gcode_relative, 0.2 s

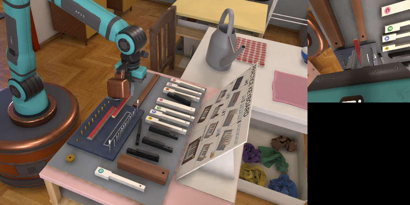R 726 -13 91, 0 1 -100, 99 12 0, 11. Camera 1152 -714 731, -32 70 -64, 88 47 8

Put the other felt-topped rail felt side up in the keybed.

G91 G1 X12.4 Y-38.4 Z-11.2 A0.0 B0.0 C0.0 S0.1
